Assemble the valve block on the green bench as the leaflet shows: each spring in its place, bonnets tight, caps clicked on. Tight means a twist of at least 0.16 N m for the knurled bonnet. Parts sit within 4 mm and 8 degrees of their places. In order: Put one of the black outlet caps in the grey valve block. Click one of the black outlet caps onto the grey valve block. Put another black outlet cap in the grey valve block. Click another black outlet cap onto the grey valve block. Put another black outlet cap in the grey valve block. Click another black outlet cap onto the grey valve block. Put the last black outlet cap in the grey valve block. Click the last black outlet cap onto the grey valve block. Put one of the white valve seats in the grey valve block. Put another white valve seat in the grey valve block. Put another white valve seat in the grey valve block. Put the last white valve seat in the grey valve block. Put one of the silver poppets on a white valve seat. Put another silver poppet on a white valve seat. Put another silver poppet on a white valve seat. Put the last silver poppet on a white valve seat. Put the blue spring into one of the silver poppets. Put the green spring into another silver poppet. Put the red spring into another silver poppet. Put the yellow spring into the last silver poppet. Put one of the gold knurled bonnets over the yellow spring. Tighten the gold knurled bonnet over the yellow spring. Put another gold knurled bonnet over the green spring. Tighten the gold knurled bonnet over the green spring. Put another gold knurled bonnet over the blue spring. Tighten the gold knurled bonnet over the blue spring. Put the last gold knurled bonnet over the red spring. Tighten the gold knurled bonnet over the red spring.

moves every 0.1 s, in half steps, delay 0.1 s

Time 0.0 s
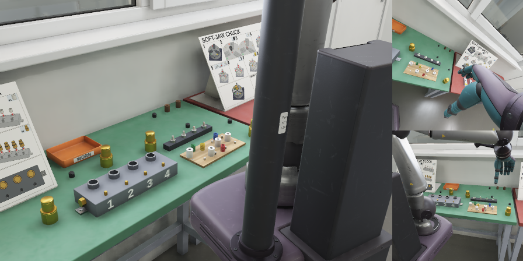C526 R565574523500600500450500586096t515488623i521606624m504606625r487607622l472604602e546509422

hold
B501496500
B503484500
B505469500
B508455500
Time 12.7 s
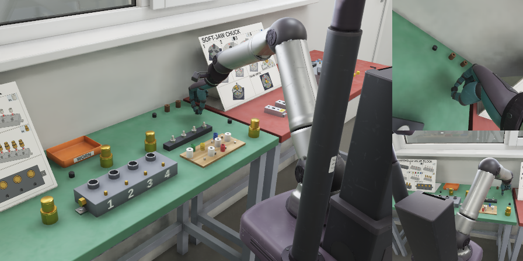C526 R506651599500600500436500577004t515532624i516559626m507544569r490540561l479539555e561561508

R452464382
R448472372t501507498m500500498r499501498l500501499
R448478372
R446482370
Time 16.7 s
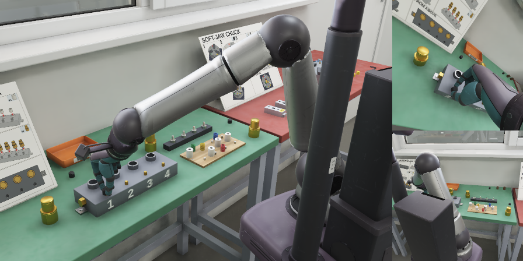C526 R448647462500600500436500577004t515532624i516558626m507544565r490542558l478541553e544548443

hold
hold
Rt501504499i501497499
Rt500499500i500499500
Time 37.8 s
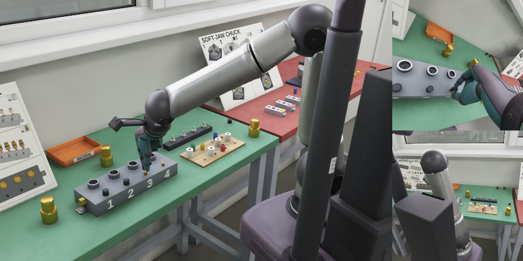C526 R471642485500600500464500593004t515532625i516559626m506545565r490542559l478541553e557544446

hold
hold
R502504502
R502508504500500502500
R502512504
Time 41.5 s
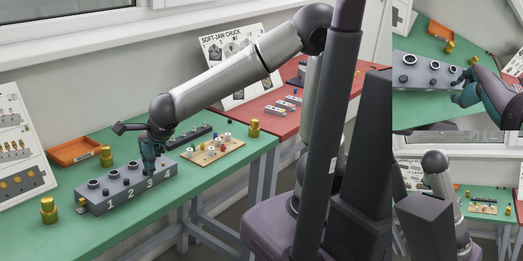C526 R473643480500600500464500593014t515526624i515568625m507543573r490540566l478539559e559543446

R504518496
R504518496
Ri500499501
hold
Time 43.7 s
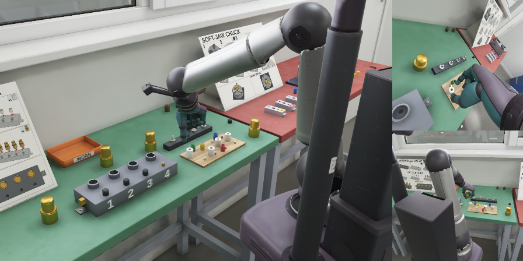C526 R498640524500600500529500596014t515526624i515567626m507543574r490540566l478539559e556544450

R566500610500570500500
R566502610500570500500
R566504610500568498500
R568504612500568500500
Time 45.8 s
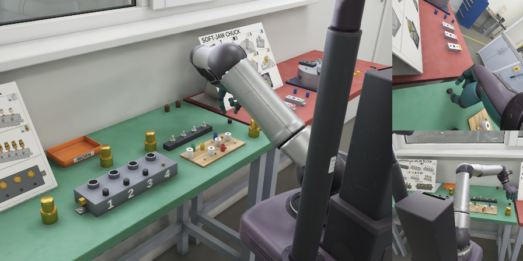C526 R536649590500600500599500514014t515526624i515567626m507543574r490540566l478539559e523576498

R504532498
R502536498
R502536498
R502528498
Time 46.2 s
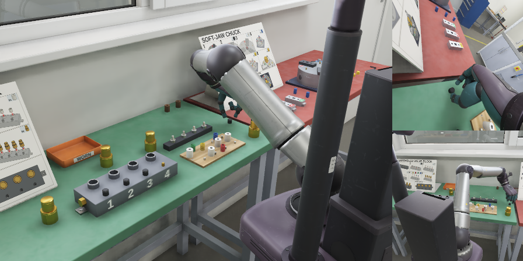C526 R536653590500600500599500514014t515526624i515567626m507543574r490540566l478539559e522578499

R502518498
hold
hold
hold
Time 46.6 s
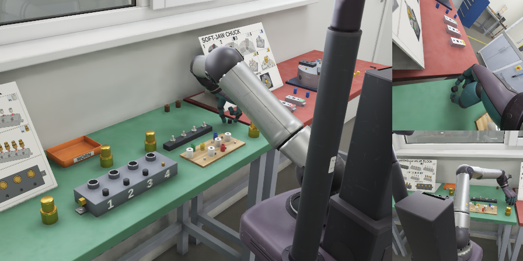C526 R537657590500600500599500514014t515526624i515567626m507543574r490540566l478539559e521579499

Rt500504501i500493500
hold
Rt500504500i501493499
Rt500506500i501493500
hold
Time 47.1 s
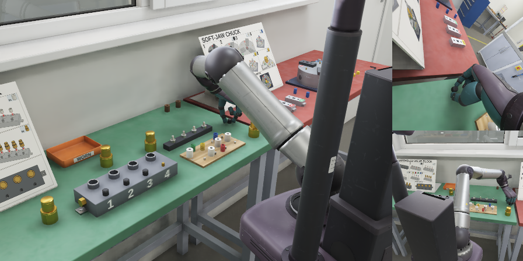C526 R536657590500600500599500514007t515530625i515560626m507543574r490540566l478539559e521579499

Rt500502499i500498499
Rt501506498i501494497m500500499r500500498l500500499
Rm500500497r500500497l501500497
Rt501508498i501493498r500500497
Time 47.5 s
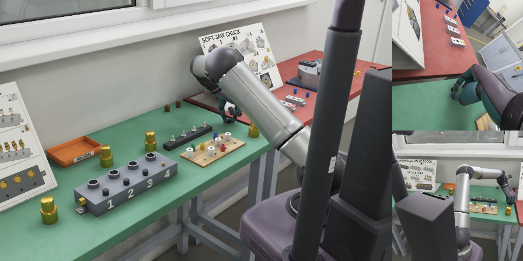C526 R536657590500600500599500514005t515531625i516558626m507544574r490540566l478539559e521579499

R502494500m500500497r500500497l501500497
R502484498m500500497r500500497
R500466494m500500497r500500497l500500498
R494448486500498500500
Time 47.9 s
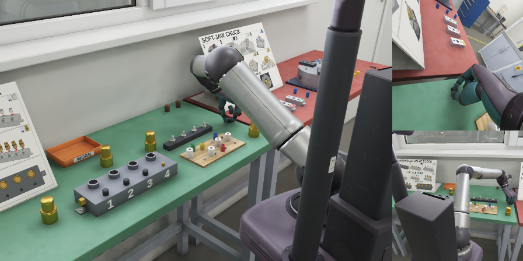C526 R536657590500600500599500514004t515532624i516558626m507544570r490540561l479539556e521579499

R478442458500488500500m500500497r500501498l500501498
R460444430500476500500
R444456402500460502500
R438466390500448500500
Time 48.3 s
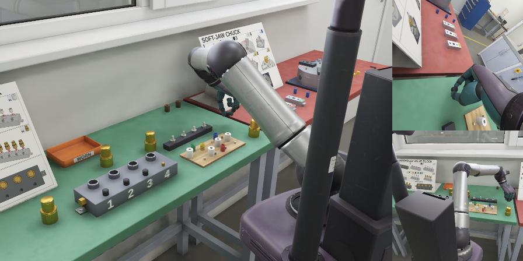C526 R533648584500600500598500520004t515532624i516558626m507544566r490541559l479540553e522572492

R434474384500438500500
R434480384500432500500
R434482384498426500500
R436486386498424500500
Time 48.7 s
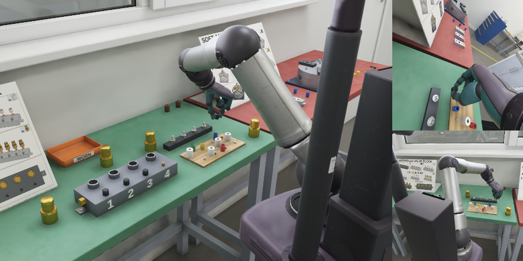C526 R522643565500600501586500551004t515532624i516558626m507544566r490541559l479540553e527558470

R436488388498422500500
R438492390500422500500
R438492390500420500500
R436494388500420500500
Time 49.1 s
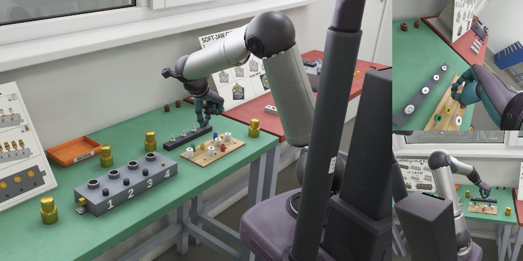C526 R510641546500600500554500584004t515532624i516558626m507544566r490541559l479540553e542548456

R434494386500422502500
R434496384500424502500
R434498384498426500500
R434500384498432500500
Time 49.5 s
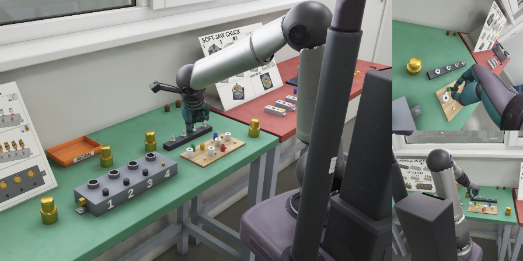C526 R499640527500600500510500600004t515532624i516558626m507544566r490541559l479540553e559543451

R434502384498440500500
R436502386500448502500
R446508402500464502500
R458512426500480502500
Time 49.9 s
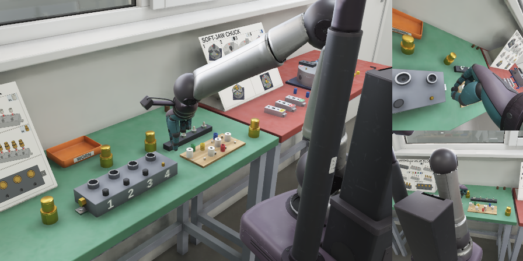C526 R487640507500600500472500596004t515532624i516558626m507544566r490541559l479540553e567542451

R476514456
R488512480
hold
R502504500
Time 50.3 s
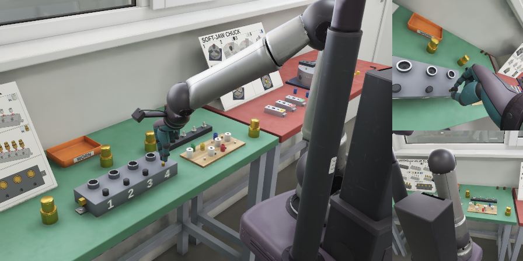C526 R482642497500600500464500593004t515532624i516558626m507544566r490541559l479540553e565542450

hold
hold
hold
R502504504
R504508504502500500500
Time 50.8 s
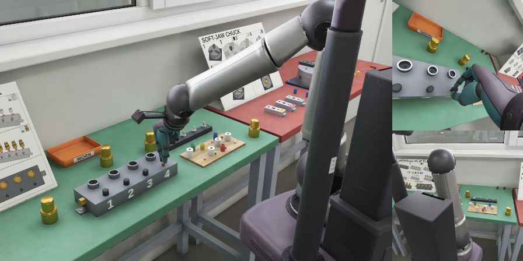C526 R482643497500600500464500593004t515532624i516558626m507544566r490541559l479540553e565542450

R504512504
R504512502
R502512502
R502512502
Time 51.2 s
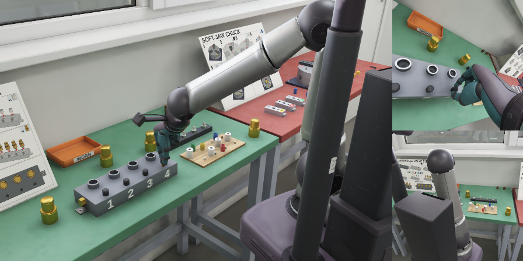C526 R482645497500600501464499593004t515532624i516558626m507544566r490541559l479540553e563542449

R502510500
R502510500500500502500
hold
hold
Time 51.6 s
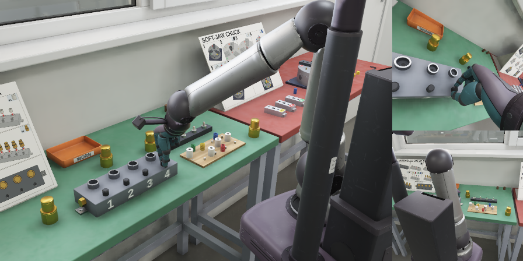C526 R482647497499600501464499593004t515532624i516558626m507544566r490541559l479540553e562542449

hold
Rt500505499i501494499r500501499
Rt500502500i500498500r500501500
Rt500499500i500501500r500499500
Rt500497500i499503500r500499500
Rt500495499i499505499
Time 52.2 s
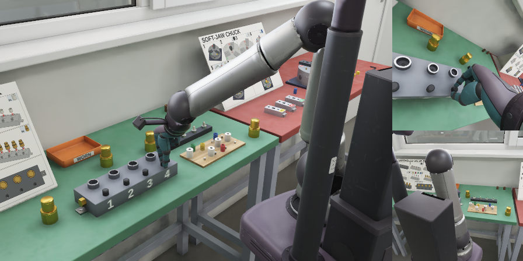C526 R482647497499600501464499593005t515531625i516559626m507544566r490541559l479540553e562542449

Rt500493499i499509499m500499503r500500502l500499502
Rt500497500i499507500m500500505l500499504
Ri500504500r500501504
R502496500t500501500m499501504r500500504l500500503
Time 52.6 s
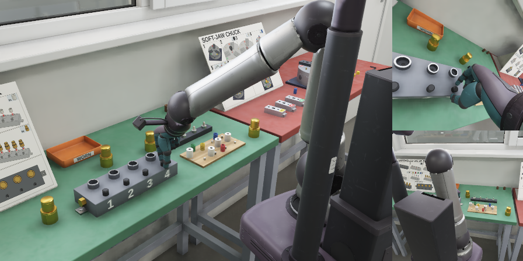C526 R482647497499600501464499593015t515525624i515567625m507543569r490541560l478539555e562542449

R502488500t500501500r499501503
R502478496m500500502r500500502l500500502
R506472490m500500502r500500502
R508472484
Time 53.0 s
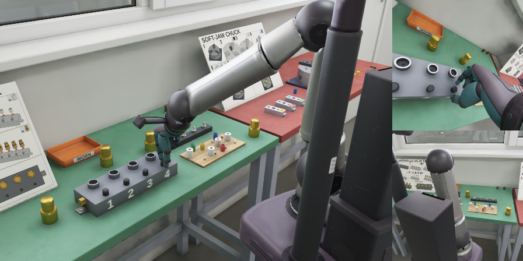C526 R482646497499600501464499593015t515526624i515568625m506544572r490541564l478539558e563542449

R512480476498500498500r500499501l501500501
R514490472m500500501
R512502476
R508508486
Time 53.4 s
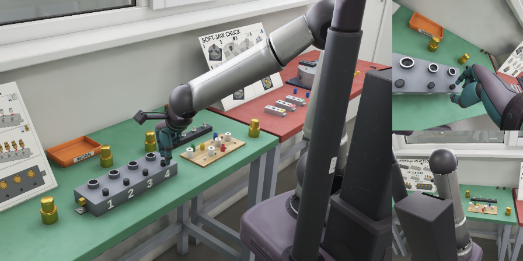C526 R483642494500600500464500593015t515526624i515568625m506544574r490540566l479539560e567542451

R506514494
R504516496
R504516496
R504518496
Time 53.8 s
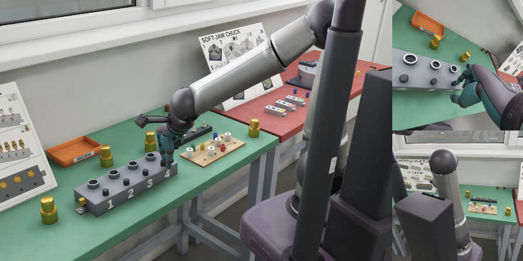C526 R484644492500600500464500593015t515526624i515568625m506543574r490540566l479539560e568541450

hold
Ri500499501
hold
Ri500498501
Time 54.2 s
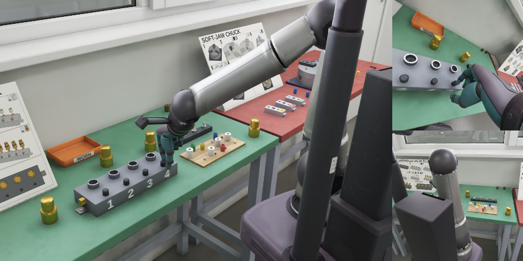C526 R484644492499600501464498593015t515526624i515568625m506544574r490540566l479539560e567541450

hold
hold
R506502498t500498500i500502500
R508486500
R518478518i500502500
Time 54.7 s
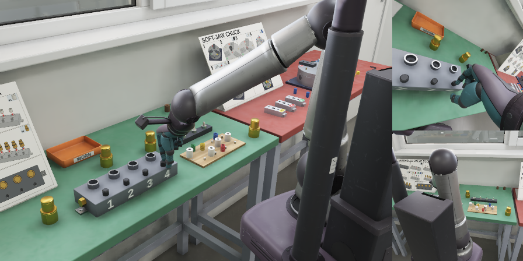C526 R484644492499600501464499593016t515525624i515569626m506544574r490540566l479539560e568542450

R532474540498498498500
R554480566498494500500
R568488582500490500500
R578492594500488500500
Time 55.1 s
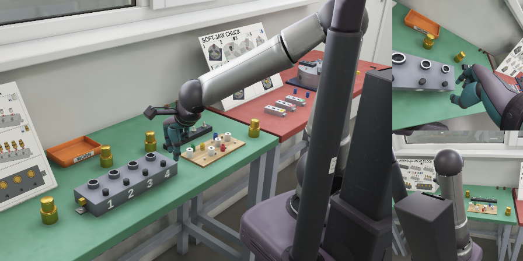C526 R490640499500600500462500593018t515524624i515570626m506544574r490540566l479539560e573541453

R580494598500486500500
R580496598500486500500
R580498598500484500500
R582500598502484500500e524502506
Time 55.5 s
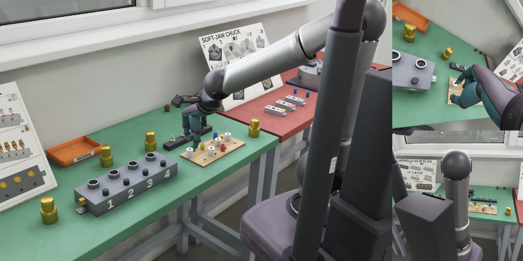C526 R503639515500600500455501589018t515524624i515570626m506544574r490540566l479539560e583541455

R580500598502484500500e512500506
R570502588502486500500e500500508
R560502576500488500500e488500506
R552502564500490500500e474498504
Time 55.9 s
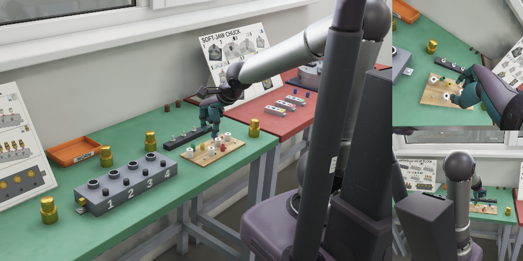C526 R516640531500600500447500585018t515524624i515570626m506544574r490540566l479539560e586541456

R546500556502492500500
R540500550502494500500
R536502544502494500500
R534504540
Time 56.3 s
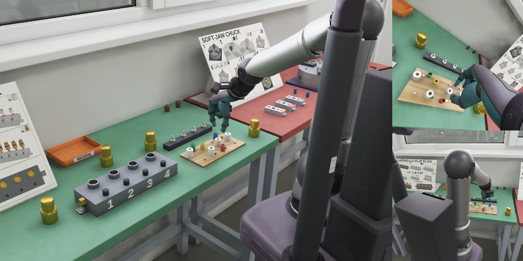C526 R523640541500600500443500582018t515524624i515570626m506544574r490540566l479539560e583541458

R534506540502496500500
R534510540
R536516542500498500500
R530518534500498500500
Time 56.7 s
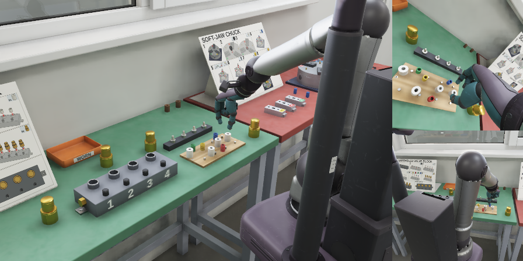C526 R529641548500600500441500581018t515524624i515570626m506544574r490540566l479539560e589542465

R518514520
R508510506
hold
hold
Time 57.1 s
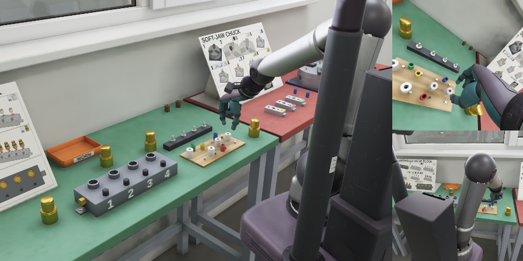C526 R531644551500600500440500580018t515524624i515570626m506544574r490540566l479539560e593544471

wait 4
R500498498
hold
hold
hold
R500510498
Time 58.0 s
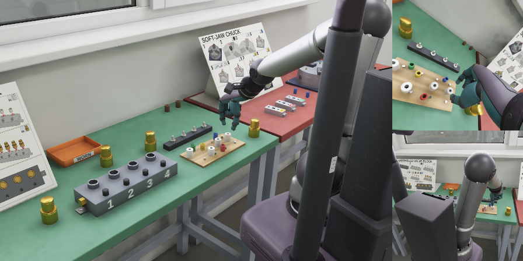C526 R531644551500600500441500580018t515524624i515570626m506544574r490540566l479539560e593544471

R500522498
R500534498
R502534498
R504526498
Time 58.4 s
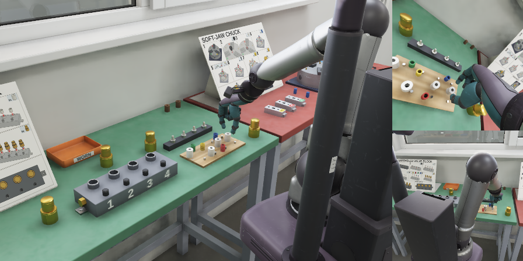C526 R531648551500600500441500580018t515524624i515570626m506544574r490540566l479539560e593544473

hold
hold
hold
hold
R500502498
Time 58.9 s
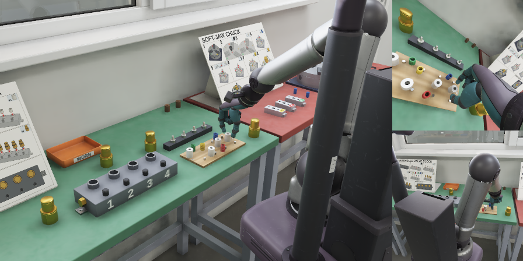C526 R532651551500600500441500580018t515524624i515570626m506544574r490540566l479539560e593545475

R500508498e506512502
R500514498e506518502
R502512500e504518500
hold
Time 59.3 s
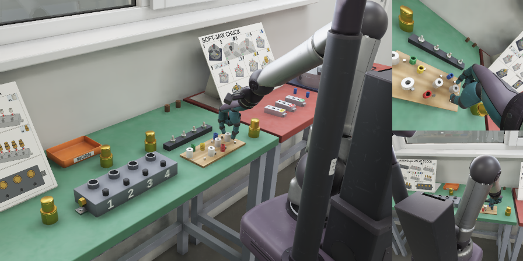C526 R532652551500600500441500580018t515524624i515570626m506544574r490540566l479539560e593546475

hold
hold
R500500498t500502500i500496500
Rt500505500i500494500
Ri500494500
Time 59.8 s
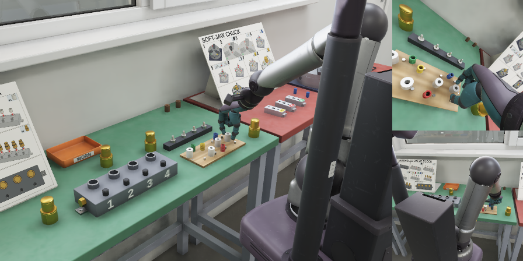C526 R532653551500600500441500580016t515525624i515568626m506544574r490540566l479539560e594547475

Rt500504500i500493500
Rt500504500i501493500
Rt500501500
Rt501504499i501495498m500500499l500500499
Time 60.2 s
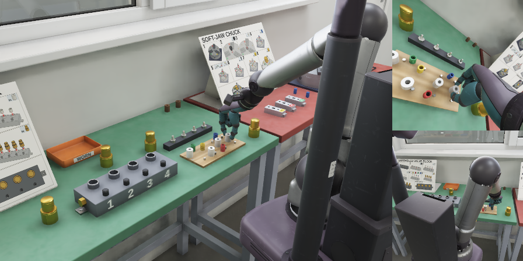C526 R531653551500600500441500580009t515529625i515562626m506544574r490540566l479539560e594547475

Rt501508498i501492497m500500497r500500497l500500497
Ri501494498
R502494500t500509498i501492498m500500497r500500497l501500497
R502488500m500500497r500500497
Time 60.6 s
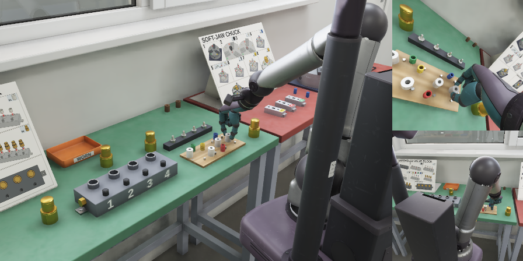C526 R532653551500600500441500580008t515529624i516561626m506544572r490540563l479539557e594547475

R502476500m500500497r500500497l500500498
R500466498
R500452498m500500497r500501497l500501498
R500442498
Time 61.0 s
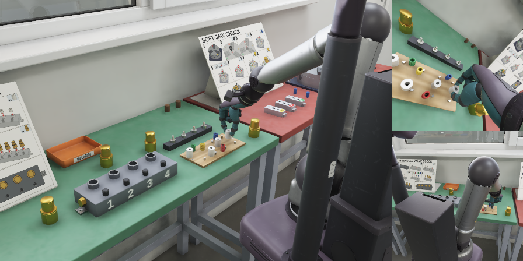C526 R532649551500600500441500580008t515529624i516561626m506544568r490540560l479539555e594547473

R502438498
R502440498t501508498m500501498r499501499l500501499e490492458
R502452498e482492464
R500466500e480492472
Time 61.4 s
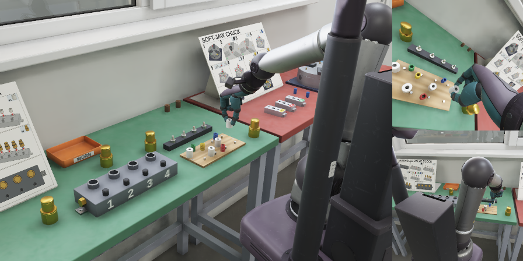C526 R532639551500600500441500581008t515529624i516561626m507545566r490541558l479541553e595546467

R500480500
R500490500
hold
hold
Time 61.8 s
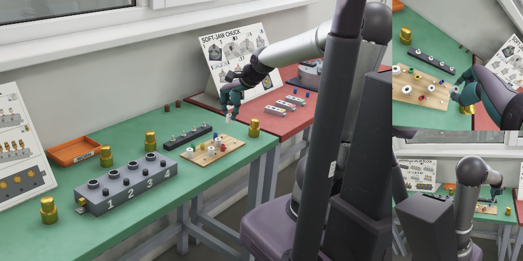C526 R531635551500600500441500580008t515530624i516561626m507545565r490542558l478541553e592545463

hold
B497505500
B490515500
B482528500
B475538500
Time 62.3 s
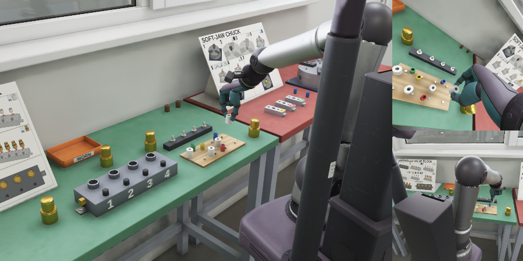C526 R530635549500600500441500580008t515530624i516561626m507545565r490542558l478541553e591545461

B470546500
B467549500
B468548500
B472542500
